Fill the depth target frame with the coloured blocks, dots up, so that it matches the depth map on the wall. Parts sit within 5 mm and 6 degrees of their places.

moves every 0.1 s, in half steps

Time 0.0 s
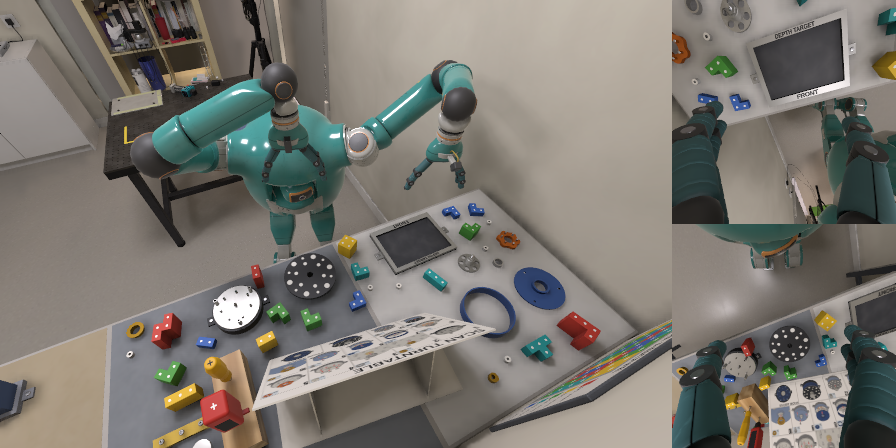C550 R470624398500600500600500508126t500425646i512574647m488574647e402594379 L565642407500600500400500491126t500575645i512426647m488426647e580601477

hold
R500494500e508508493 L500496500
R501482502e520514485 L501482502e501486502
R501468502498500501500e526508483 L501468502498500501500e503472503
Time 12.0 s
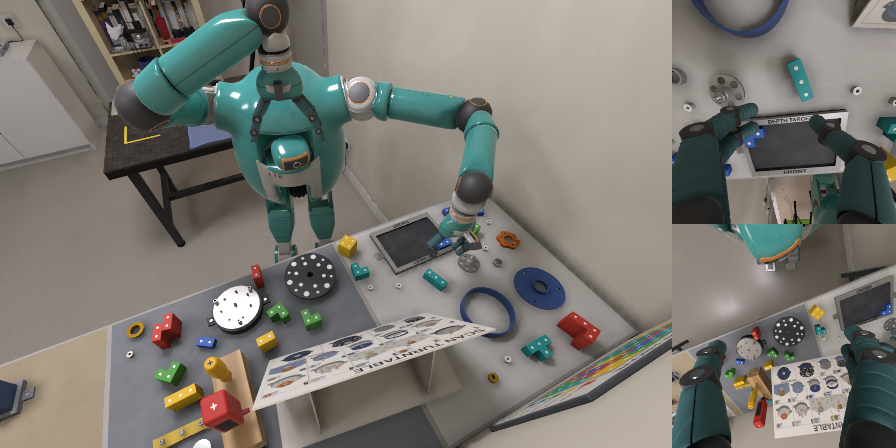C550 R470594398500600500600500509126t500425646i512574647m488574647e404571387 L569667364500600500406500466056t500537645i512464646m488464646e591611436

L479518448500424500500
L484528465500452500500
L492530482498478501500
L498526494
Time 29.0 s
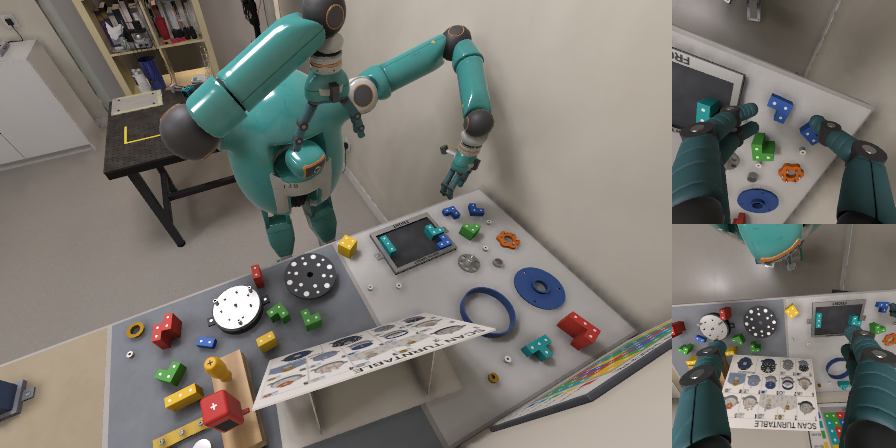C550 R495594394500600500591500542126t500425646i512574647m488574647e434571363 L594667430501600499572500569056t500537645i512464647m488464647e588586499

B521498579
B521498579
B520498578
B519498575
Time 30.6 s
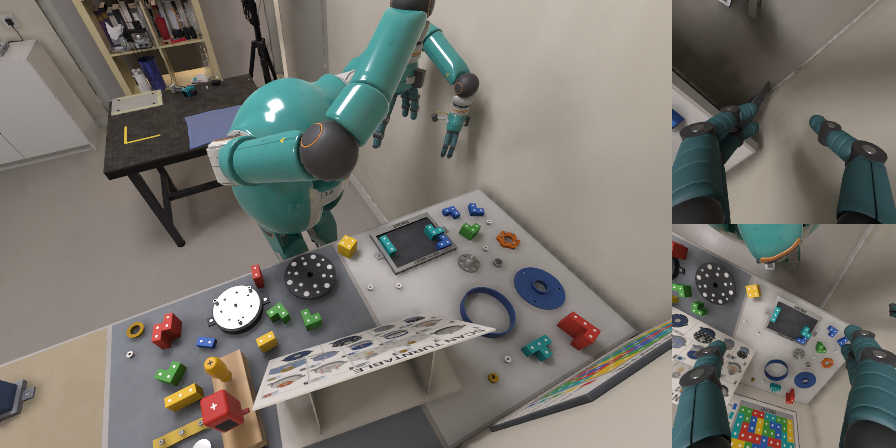C550 R530594404500600500561500579126t500425646i512574647m488574647e494571348 L600668482501600500532500595056t500537645i512464647m488464647e561586541

hold
hold
hold
L498500482500514500500
L498500463500530500500
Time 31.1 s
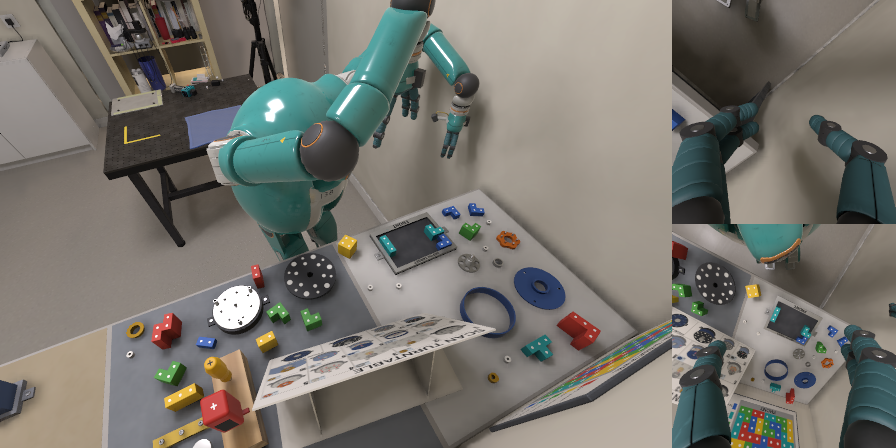C550 R530594404500600500561500579126t500425646i512574647m488574647e494571348 L600668480501600500535500594056t500537645i512464647m488464647e562587541

L496500444500548500500
L495498434500564500500
L494500430500576500500
L495500434500582500500
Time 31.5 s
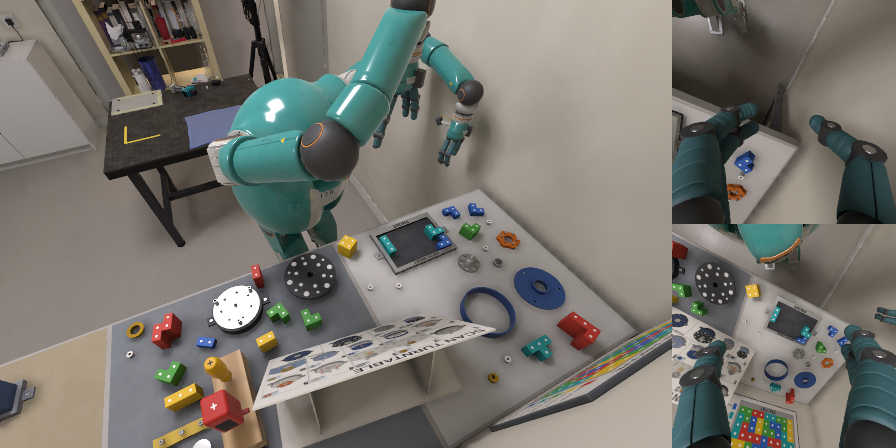C550 R530594404500600499561500579126t500425646i512574647m488574647e494571348 L599667467501600500572500569056t500537645i512464647m488464647e571601536

L496500438500584500500
L495500441499584498500
L495500441499584498500
L496500442502586499500
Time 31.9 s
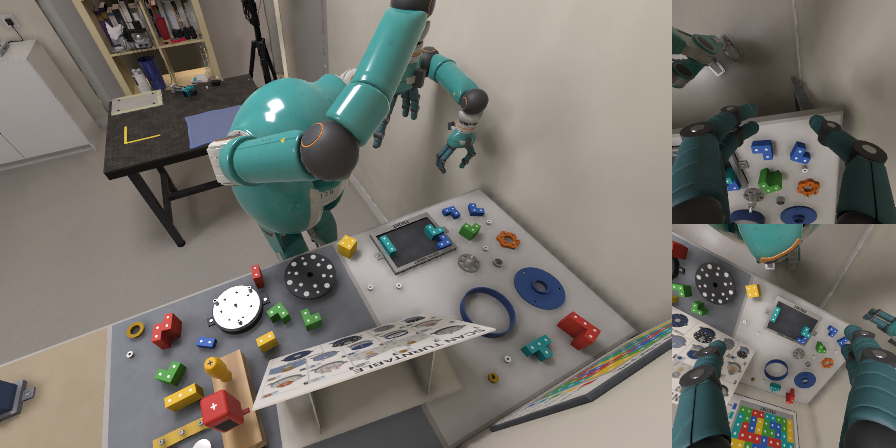C550 R530594404500600499561500579126t500425646i512574647m488574647e494571348 L598667454501600500599499513056t500537645i512464647m488464647e579612527

L496500442502586499500
L495502441500584500500
L495502441500584500500
L496500438500584500500
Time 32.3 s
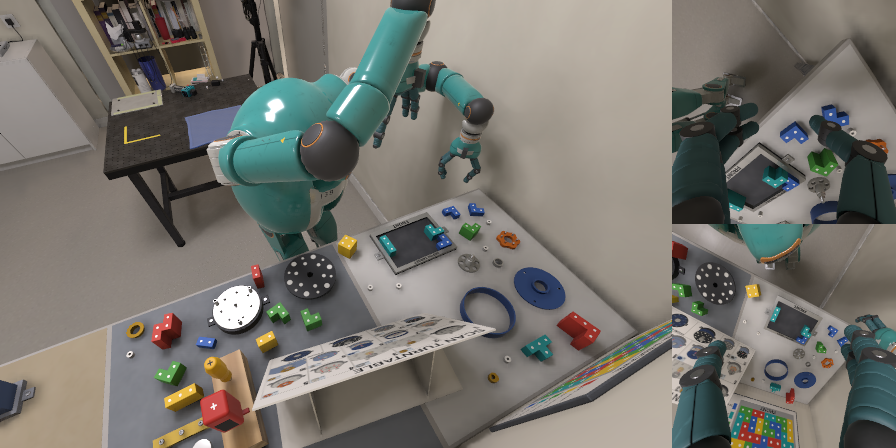C550 R530594404500600499561500579126t500425646i512574647m488574647e494571348 L597667441500600500588500452056t500537645i512464647m488464647e584619515

L495500434499582498500
L494504432499578498500
L495514434500570500500
L497522440500558500500
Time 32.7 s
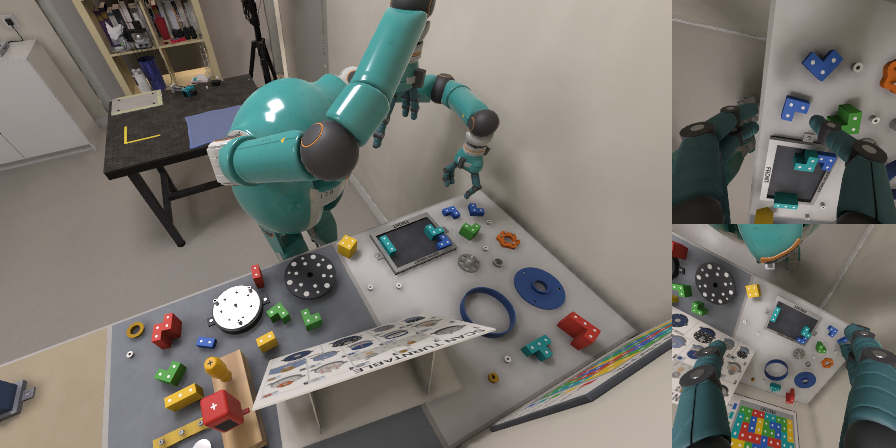C550 R530594404500600499561500579126t500425646i512574647m488574647e494571348 L596669427501600501548500412056t500537645i512464647m488464647e588623501

L498528461498534501500
L498528482
L499522496
L500512500499500498500
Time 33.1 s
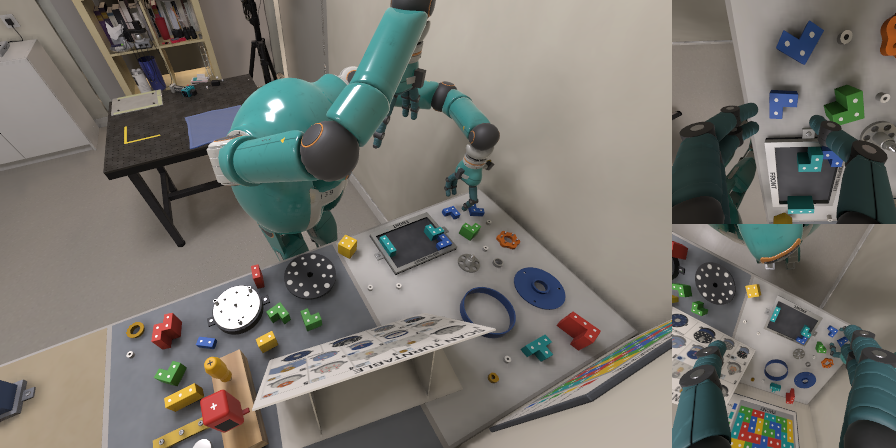C550 R530594404500600499561500579126t500425646i512574647m488574647e494571348 L596674422500600500534500406056t500537645i512464647m488464647e588626496

L500506500
hold
hold
hold
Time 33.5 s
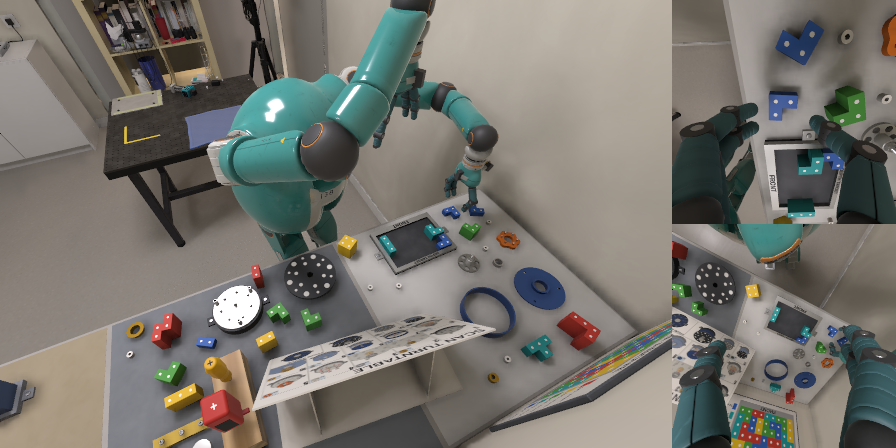C550 R530594404500600500561500579126t500425646i512574647m488574647e494571348 L596675422501600500533500406056t500537645i512464647m488464647e588626496

L501526502t500497500i500502500m500502500
L499552503t500494499i500505499m500504499
L499558503t500498500i500502500m500502500
L500544500
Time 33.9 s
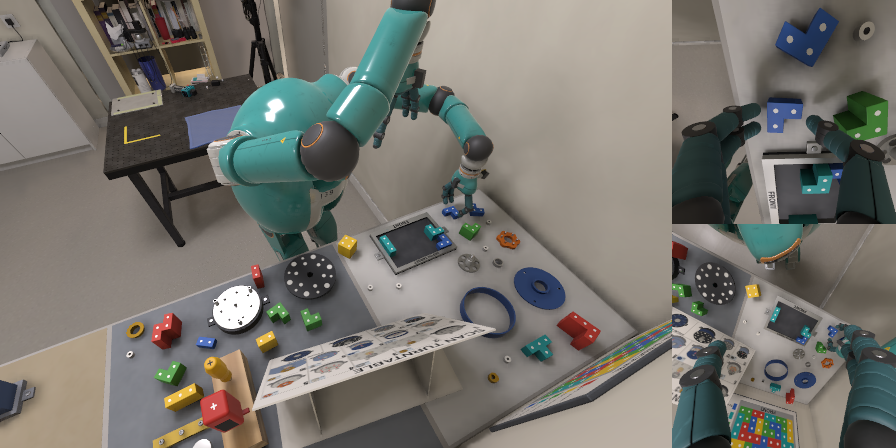C550 R530594404500600500561500579126t500425646i512574647m488574647e494571348 L596684422501600500534500406050t500534645i512467646m488466646e587630497

L500528500
L500514500
L500506500t500501500
hold
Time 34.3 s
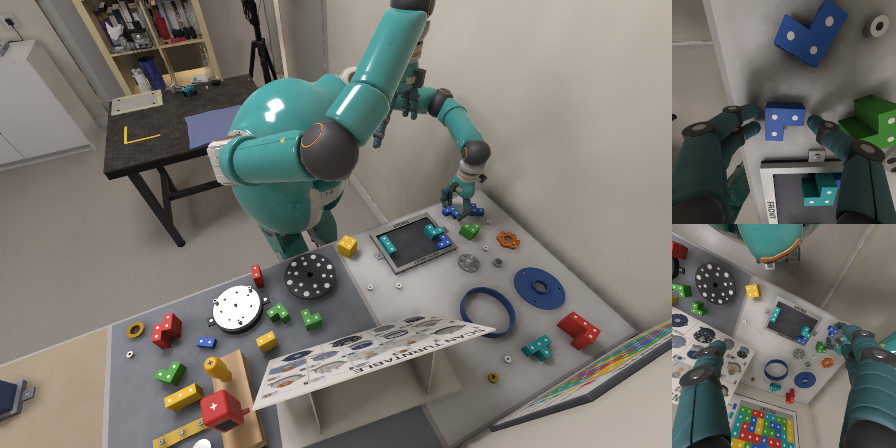C550 R530594404500600500561500579126t500425646i512574647m488574647e494571348 L596687422501600500534500406052t500535645i512466647m488466646e587632497

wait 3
L502502499t500495500i500505500m500505500
L502504499
L499504498i500505500m500505500
Lt500495500i500505500m500505500
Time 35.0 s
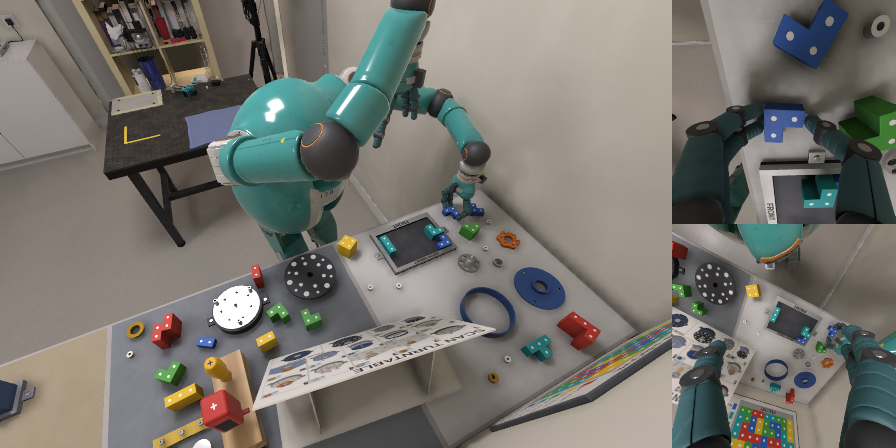C550 R530594404500600500561500579126t500425646i512574647m488574647e494571348 L596688422501600500533500406044t500531645i512470647m488470647e587632496

Lt500495500i500505500m500505500
Lt500495500i500505500m500505500
Lt500498499i500502499m500502499
L500496500t500493498i500505499m500505499
L500474500t500489497i500508498m500507498
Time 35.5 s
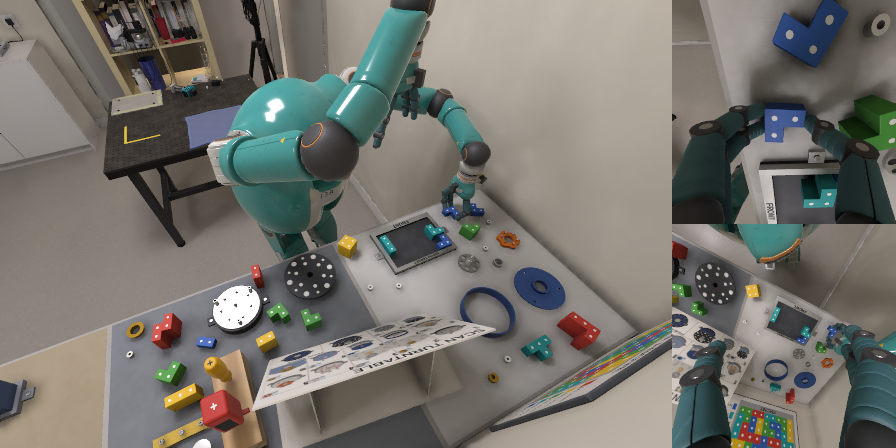C550 R530594404500600500561500579126t500425646i512574647m488574647e494571348 L596688422501600500533500406040t500530645i512472647m488472647e587632496

L500448500m500508498
L492418494t500488497i500509498m500509498
L475402483501498502500t500489497
L443420462501496502500e511466456
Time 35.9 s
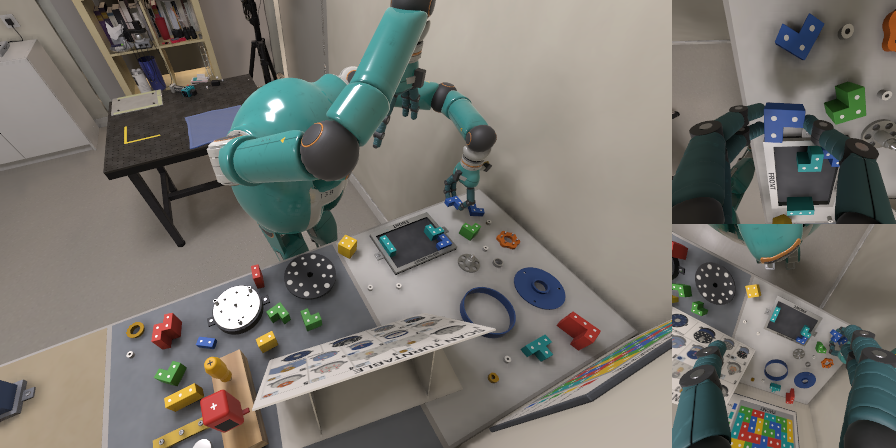C550 R530594404500600499561500579126t500425646i512574647m488574647e494571348 L593672420501600500534499406039t500528645i512473647m488473646e589625494

L412454445501494502500e509468438
L396484435500492500500e505482425
L396498433500490500500e500488418
L410524444501492502500e496496425
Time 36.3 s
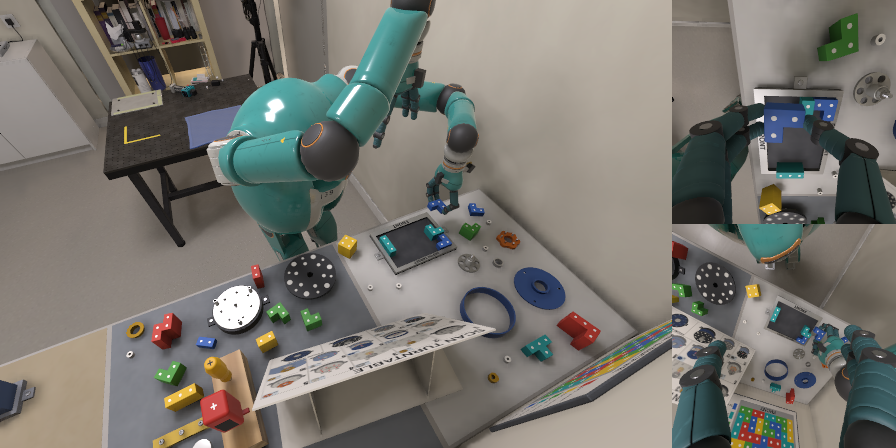C550 R530594404500600500561500579126t500425646i512574647m488574647e494571348 L573666407501600500539499408039t500528645i512473647m488473646e590621479

L430540456e491512442
L460544475
L485536492
L498524501
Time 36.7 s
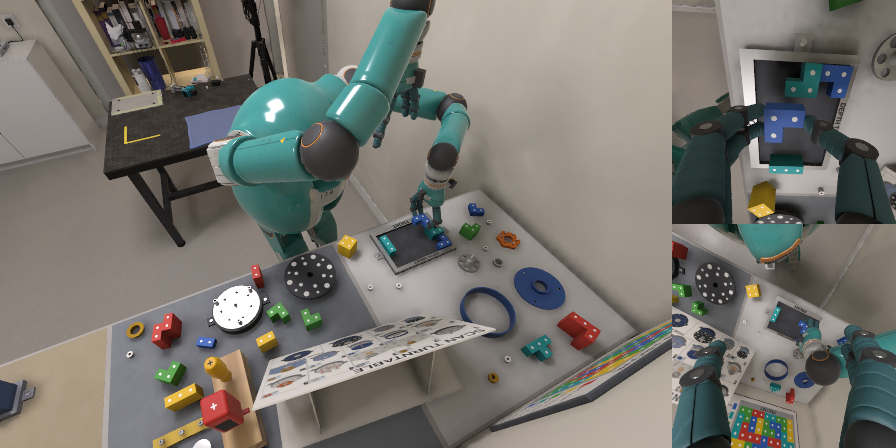C550 R530594404500600500561500579126t500425646i512574647m488574647e494571348 L563675401501600500541500409039t500528645i512473647m488473646e588624471

L502514499
hold
L500502500
hold
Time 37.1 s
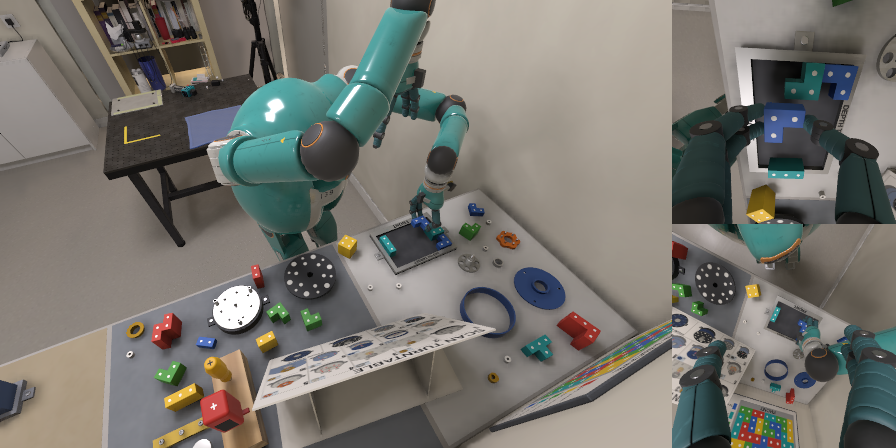C550 R530594404500600500561500579126t500425646i512574647m488574647e494571348 L564676401501600500541500409039t500528645i512473647m488473646e588625471

hold
hold
L501504502497498499500
L499508503497496497500
L499510503
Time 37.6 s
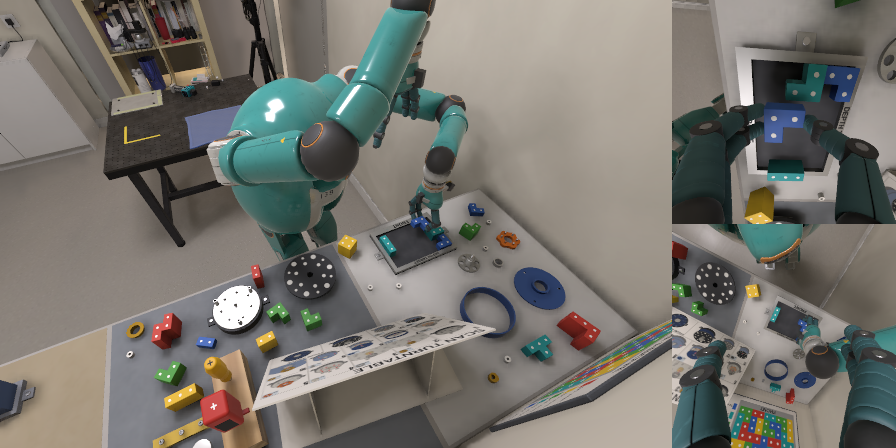C550 R530594404500600500561500579126t500425646i512574647m488574647e494571348 L564677401502600499542498409039t500528645i512473647m488473646e588626472

L500510500
L499520498498500501500
L500530500
L501534502
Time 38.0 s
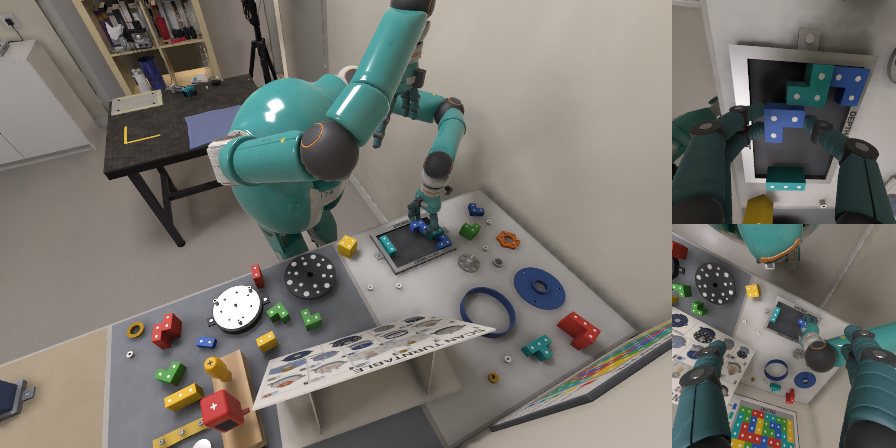C550 R530594404500600500561500579126t500425646i512574647m488574647e494571348 L564682401502600498542497409039t500528645i512473647m488473646e588628473

L500530500
L499522498
L500512500
hold
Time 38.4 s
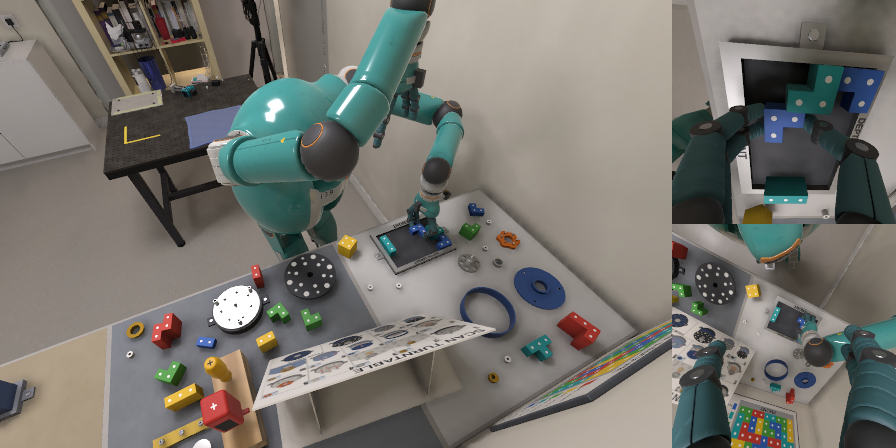C550 R530594404500600500561500579126t500425646i512574647m488574647e494571348 L564686401502600498542497409039t500528645i512473647m488473646e587631473

hold
L500500500
hold
Lt500492498i500507498m500507498
L500502500t500497500i500502500m500502500
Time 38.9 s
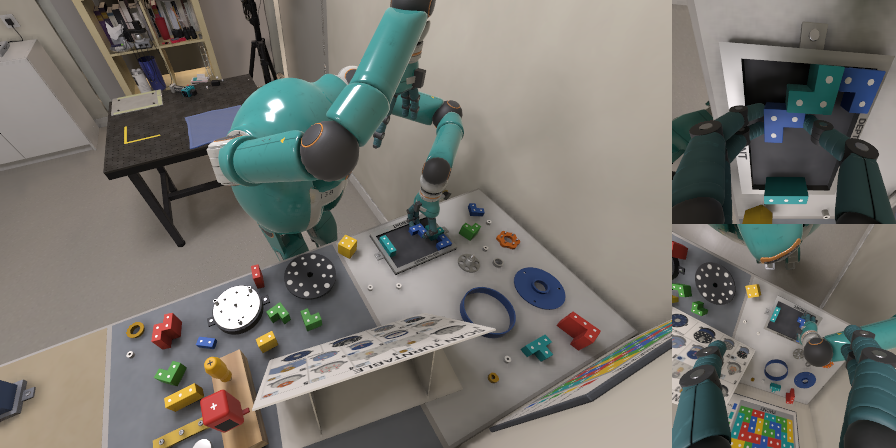C550 R530594404500600500561500579126t500425646i512574647m488574647e494571348 L564686401502600498542497409039t500528645i512473646m488473646e587631473

Lt500501500i500499500m500499500
Lt500502500i500498500m500498500
L500496500t500503500i500496500m500496500
L500474500t500504500i500495500m500495500
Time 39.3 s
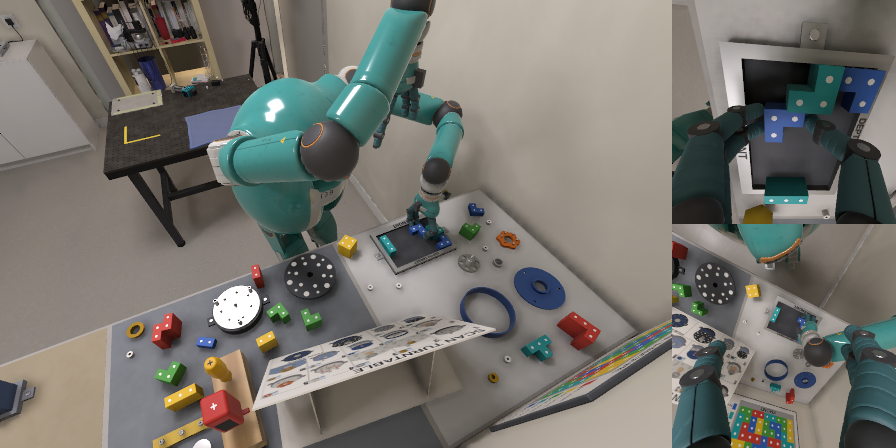C550 R530594404500600500561500579126t500425646i512574647m488574647e494571348 L564686401502600498542497409044t500531646i512470647m488470647e587631473

L504448501500498500500t500507500i500493500m500493500
L520422508500494500500
L539412516500486500500t500504500
L566436527502470499500
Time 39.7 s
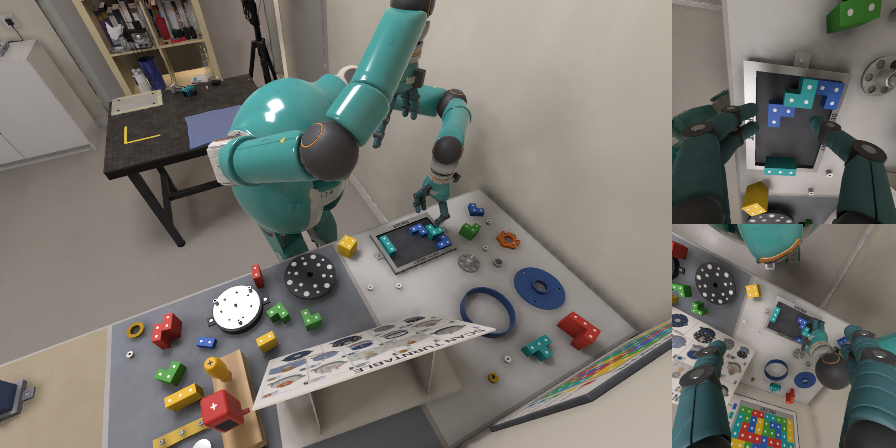C550 R530594404500600500561500579126t500425646i512574647m488574647e494571348 L569669404502600498549497413056t500537646i512464647m488464647e589623476

L585470535503456501500
L593492539501446502500
L593498539501442502500
L590500537502440499500
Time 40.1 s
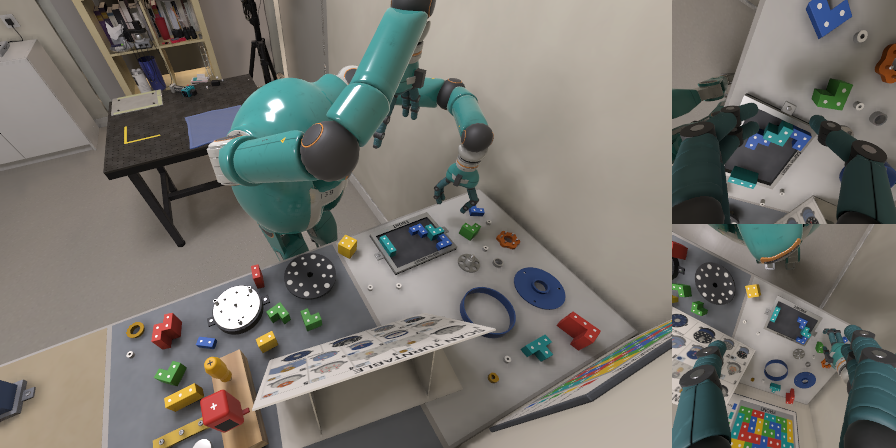C550 R530594404500600500561500579126t500425646i512574647m488574647e494571348 L589667412501600499580499439056t500537646i512464647m488464647e590619486

L590498537502438499500
L593500539500440500500
L593502539500444500500
L588512536500452500500
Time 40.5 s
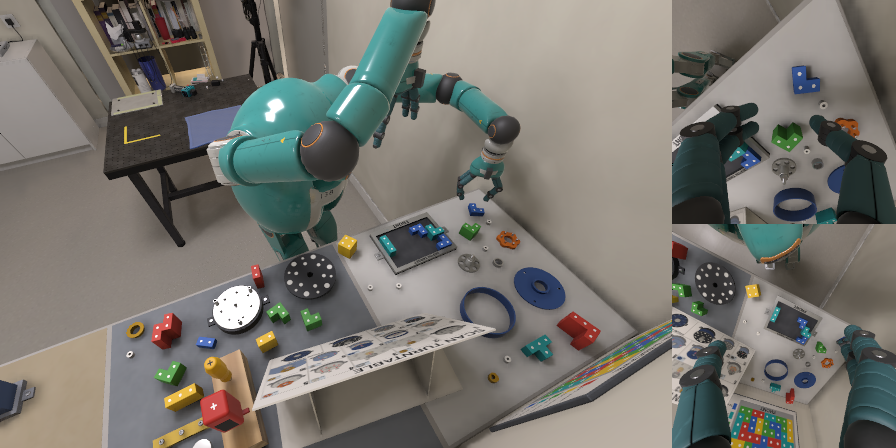C550 R530594404500600500561500579126t500425646i512574647m488574647e494571348 L608668420501600500598499479056t500538646i512464647m488464647e590617492

L576524532500464500500
L547530520502480499500
L520530508
L504522501
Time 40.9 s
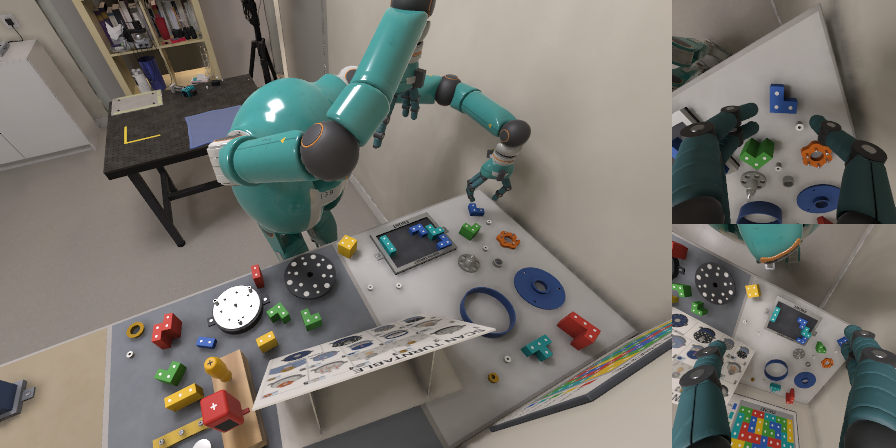C550 R530594404500600500561500579126t500425646i512574647m488574647e494571348 L617674424500600501600500491057t500538646i512464647m488464647e590619494

L500514500
hold
hold
hold
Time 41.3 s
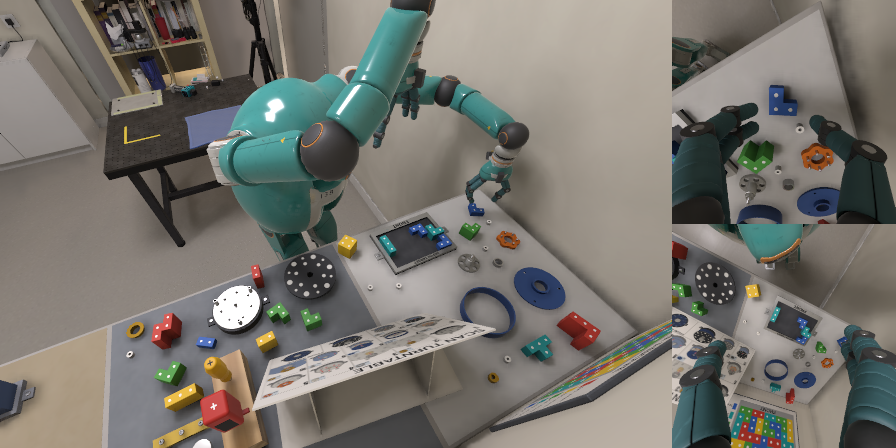C550 R530594404500600500561500579126t500425646i512574647m488574647e494571348 L617675424501600501600499491057t500538646i512464647m488464647e589620494

L500526500t500497500i500502500m500502500
L498552501t500494499i500505499m500504499
L498558501t500498500i500502500m500502500
L500544500
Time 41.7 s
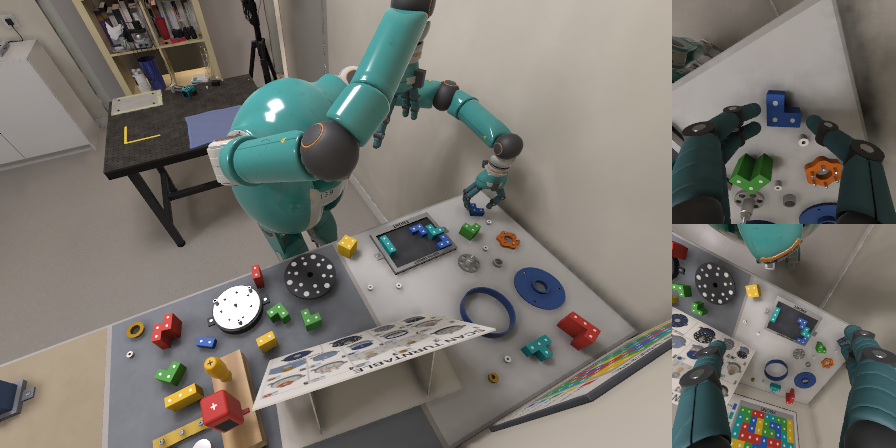C550 R530594404500600500561500579126t500425646i512574647m488574647e494571348 L617684424501600501600499491050t500534645i512467646m488466646e589624493

L500528500
L500516500i500499500
Lt500501500
hold
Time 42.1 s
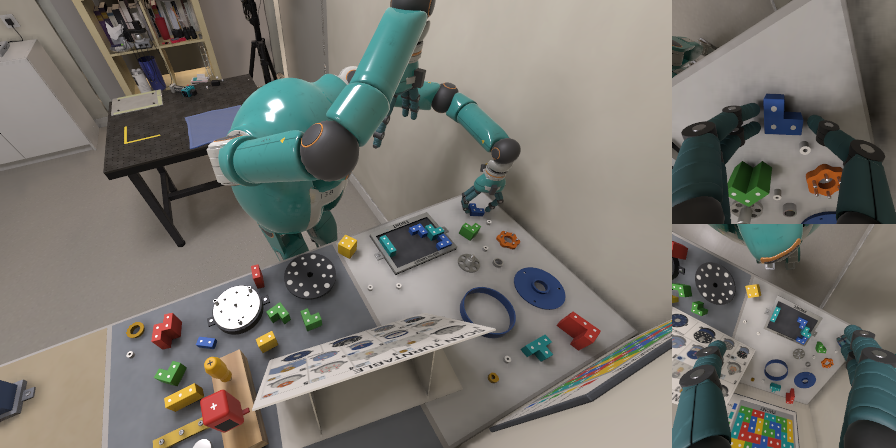C550 R530594404500600500561500579126t500425646i512574647m488574647e494571348 L617687424501600501600499491053t500536646i512466646m488466646e589626493

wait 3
L500502500t500495500i500505500m500505500
L500504500
Lt500495500m500505500
Lt500495500i500505500m500505500
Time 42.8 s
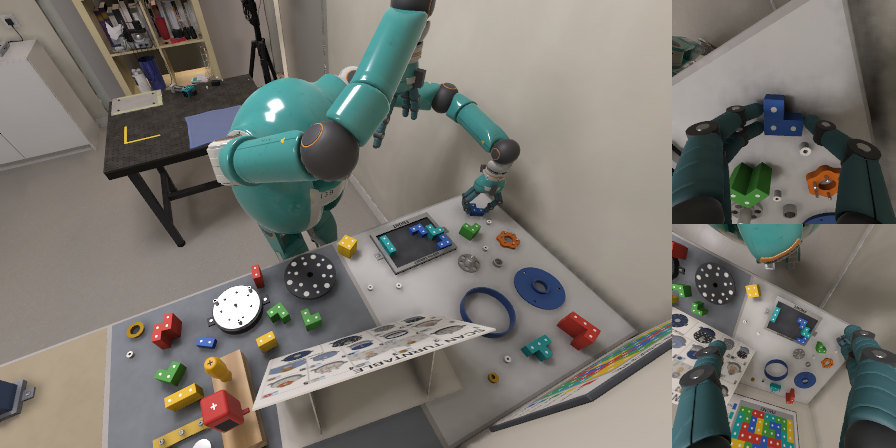C550 R530594404500600500561500579126t500425646i512574647m488574647e494571348 L617688424501600501600499491044t500531646i512470646m488470647e589626493

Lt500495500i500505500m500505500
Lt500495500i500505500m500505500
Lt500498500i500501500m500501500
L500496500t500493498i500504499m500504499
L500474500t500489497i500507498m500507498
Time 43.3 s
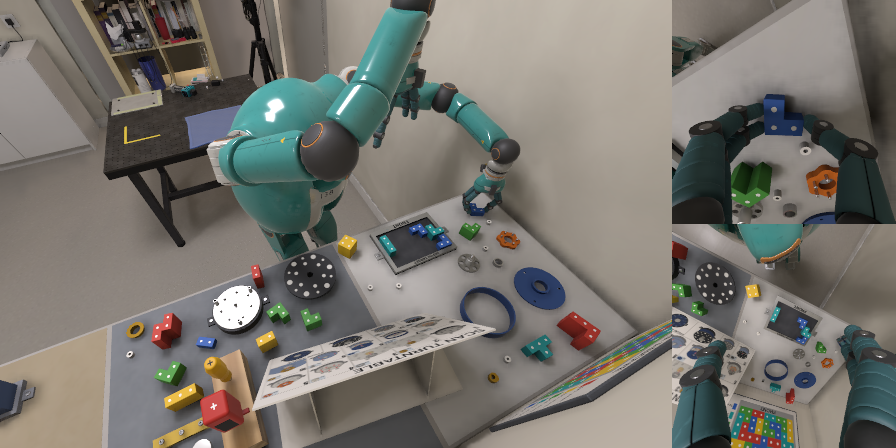C550 R530594404500600500561500579126t500425646i512574647m488574647e494571348 L617687424501600501600499491040t500529646i512472647m488472647e589626493

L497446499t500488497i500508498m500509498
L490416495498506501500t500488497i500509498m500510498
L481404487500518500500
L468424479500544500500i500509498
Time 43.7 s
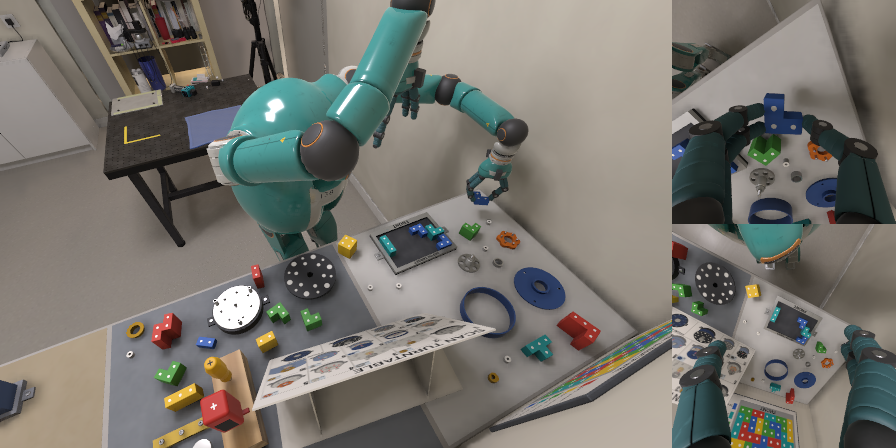C550 R530594404500600499561500579126t500425646i512574647m488574647e494571348 L614669422501600500598499481031t500524645i512475646m488476646e590619494

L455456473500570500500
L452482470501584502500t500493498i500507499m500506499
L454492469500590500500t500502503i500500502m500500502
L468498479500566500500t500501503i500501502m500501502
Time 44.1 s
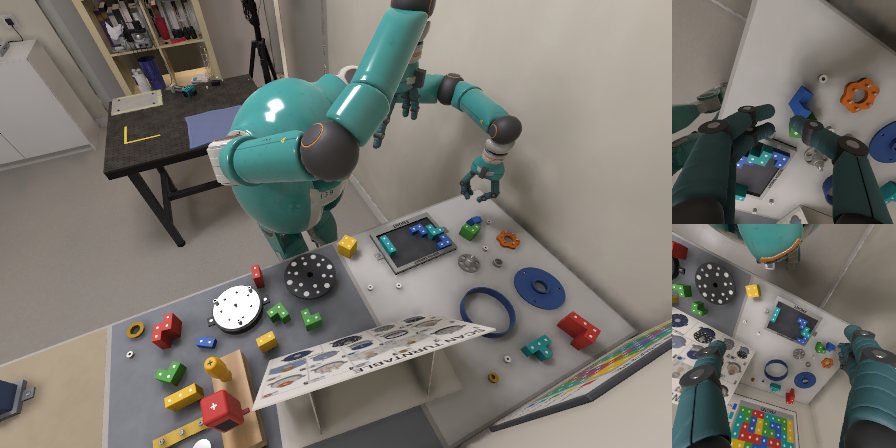C550 R530594404500600500561500579126t500425646i512574647m488574647e494571348 L604665416501600500570499428018t500517644i512481646m488482646e590617490

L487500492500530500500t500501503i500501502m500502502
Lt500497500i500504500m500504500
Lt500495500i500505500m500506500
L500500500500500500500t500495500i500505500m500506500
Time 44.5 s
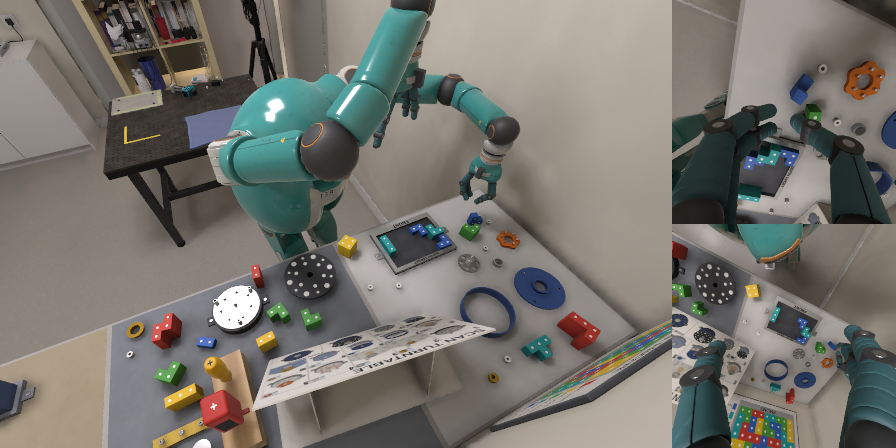C550 R530594404500600500561500579126t500425646i512574647m488574647e494571348 L603665415501600500565499424012t500515645i512485647m488486647e590617489

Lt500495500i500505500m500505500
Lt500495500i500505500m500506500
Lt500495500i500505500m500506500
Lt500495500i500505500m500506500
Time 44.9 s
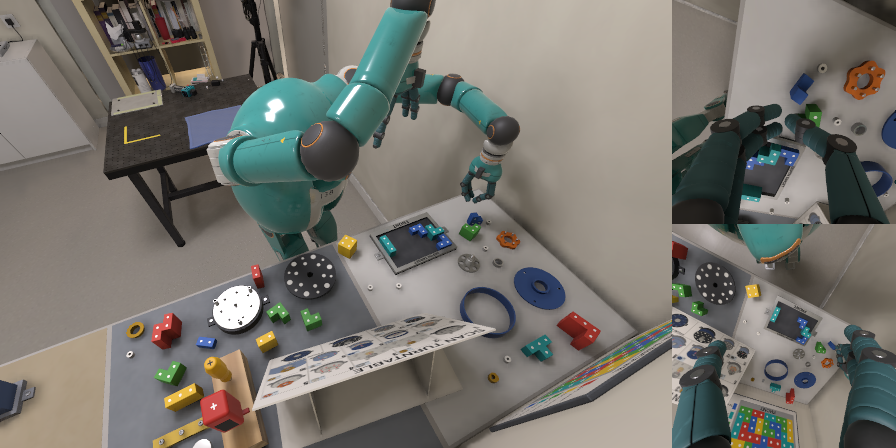C550 R530594404500600500561500579126t500425646i512574647m488574647e494571348 L603665415501600500565499424001t500509645i512490647m488492647e590617489

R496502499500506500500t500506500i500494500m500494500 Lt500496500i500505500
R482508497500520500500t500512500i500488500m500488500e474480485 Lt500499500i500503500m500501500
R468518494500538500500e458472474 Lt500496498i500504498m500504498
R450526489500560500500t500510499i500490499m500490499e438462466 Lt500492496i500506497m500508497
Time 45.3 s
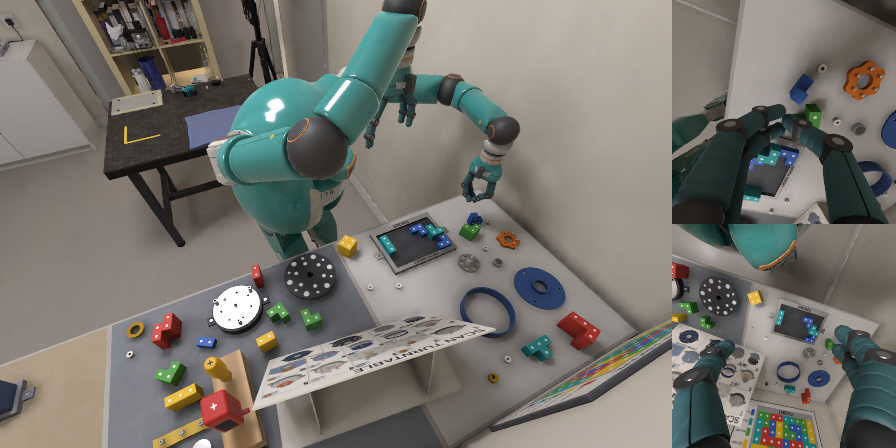C550 R525597403500600499576500565109t500436646i512562647m488562647e489567345 L603665415501600500565499424000t500506645i512494646m488495647e590617489

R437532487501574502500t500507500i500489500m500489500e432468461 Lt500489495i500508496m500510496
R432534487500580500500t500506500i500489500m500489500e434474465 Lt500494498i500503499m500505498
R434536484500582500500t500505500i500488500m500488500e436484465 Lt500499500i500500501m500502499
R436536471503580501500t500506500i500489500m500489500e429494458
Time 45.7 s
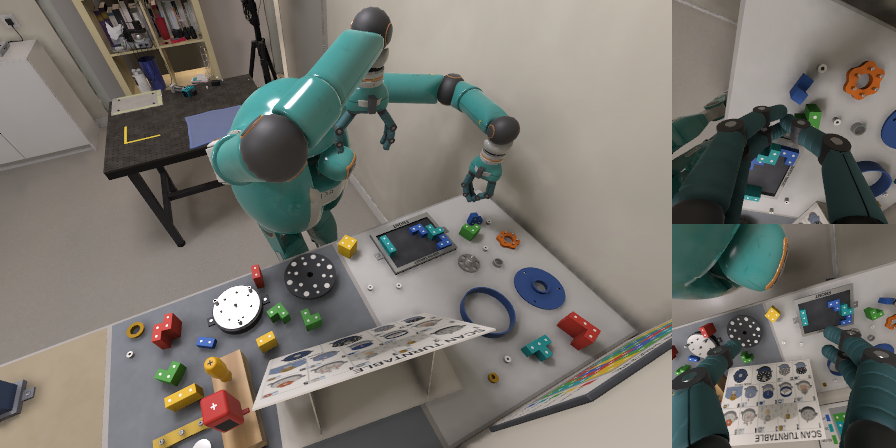C550 R511604399500600499599500512089t500444646i512549647m488549647e475562337 L603665415501600500565499424000t500504645i512495646m488497646e590617489

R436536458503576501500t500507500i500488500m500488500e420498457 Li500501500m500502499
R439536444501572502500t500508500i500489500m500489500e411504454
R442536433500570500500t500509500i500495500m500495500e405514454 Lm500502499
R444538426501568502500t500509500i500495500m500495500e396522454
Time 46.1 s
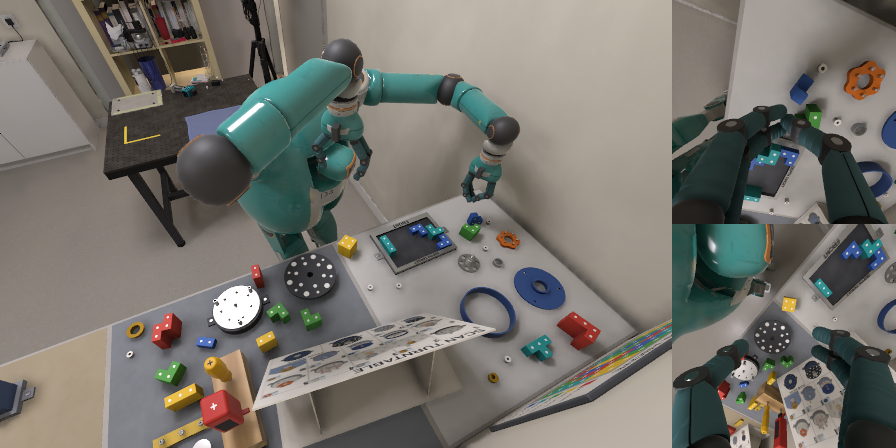C550 R498612386500600500591500459069t500453646i512539647m488539647e456563327 L603666415501600500565499424000t500505645i512495646m488496646e590617489

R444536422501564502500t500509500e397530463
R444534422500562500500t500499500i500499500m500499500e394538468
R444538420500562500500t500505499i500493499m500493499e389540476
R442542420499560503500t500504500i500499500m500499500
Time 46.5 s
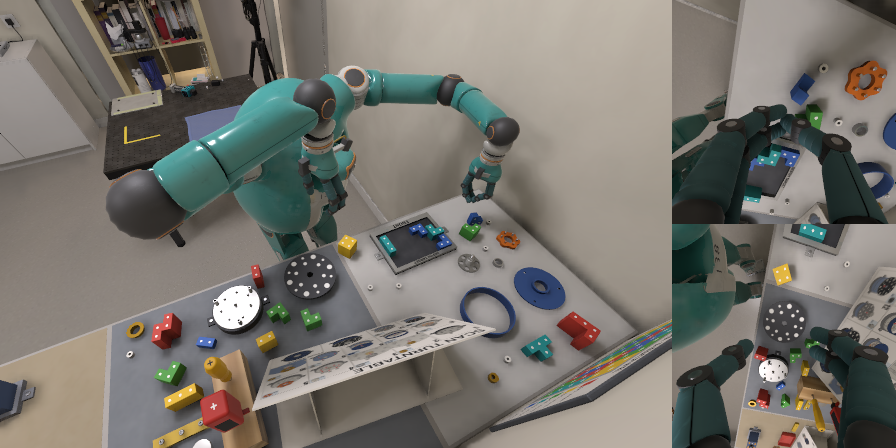C550 R486620369500600501563501422060t500458646i512535646m488535646e432571320 L603666415501600500565499424000t500505645i512495646m488496646e590617489

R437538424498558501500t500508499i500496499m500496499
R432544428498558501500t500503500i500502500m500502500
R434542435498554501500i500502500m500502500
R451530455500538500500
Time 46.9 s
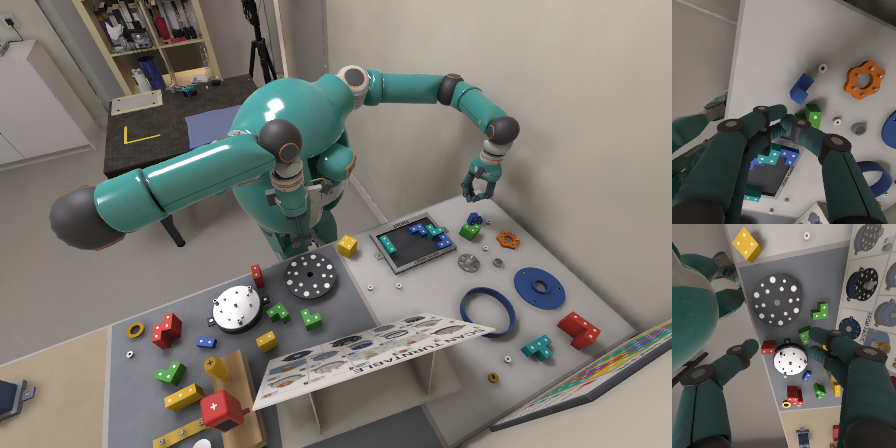C550 R473629354501600501527501404056t500463645i512535646m488535646e407579322 L603665415501600500565499424000t500505645i512495646m488496646e590617489

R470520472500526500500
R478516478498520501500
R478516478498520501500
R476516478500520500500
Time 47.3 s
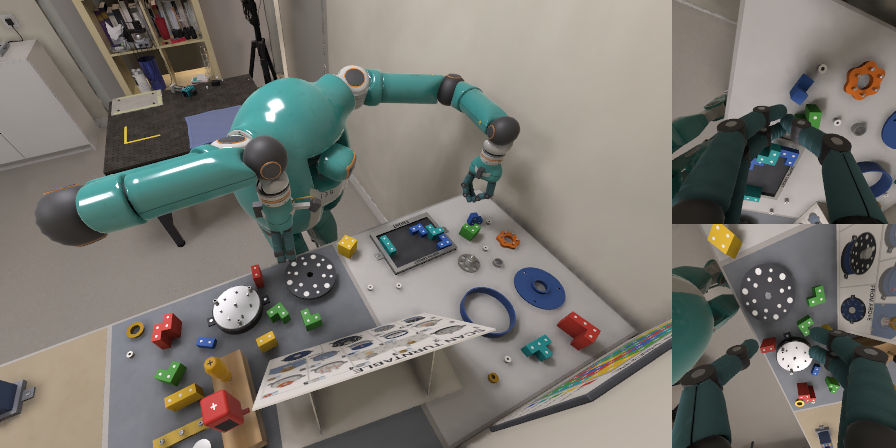C550 R468633349501600501511501401056t500463645i512536646m488536646e396582327 L603665415501600500565499424000t500505645i512495646m488496646e590617489

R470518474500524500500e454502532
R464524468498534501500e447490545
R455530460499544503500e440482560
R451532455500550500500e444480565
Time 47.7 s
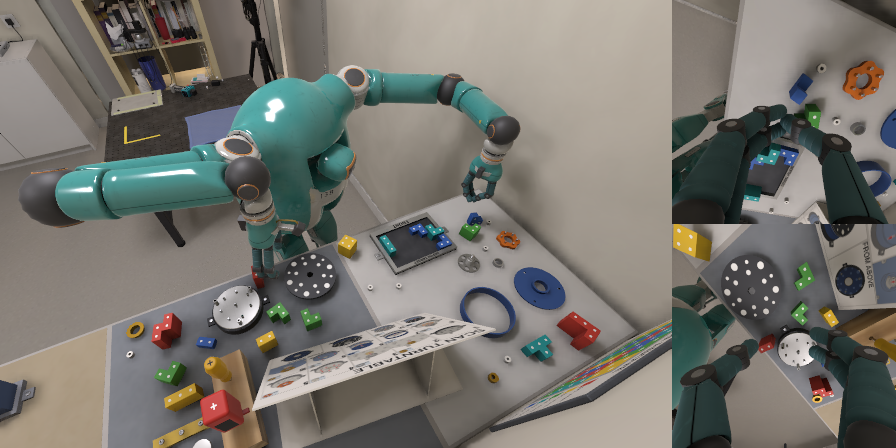C550 R460638342501600501485501401056t500463645i512536646m488536646e386581336 L603665415501600500565499424000t500505645i512495646m488496646e590617489

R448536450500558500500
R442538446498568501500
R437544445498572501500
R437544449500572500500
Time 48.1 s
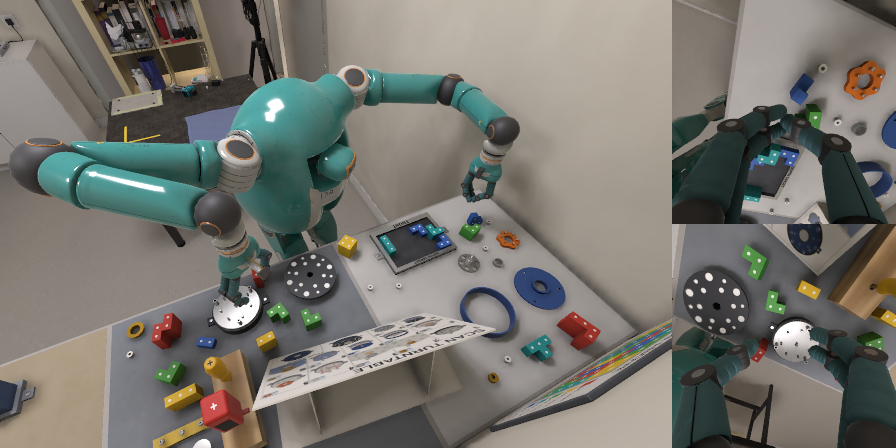C550 R447647330502600501439501421056t500463645i512536646m488536646e376577349 L603665415501600500565499424000t500505645i512495646m488496646e590617489

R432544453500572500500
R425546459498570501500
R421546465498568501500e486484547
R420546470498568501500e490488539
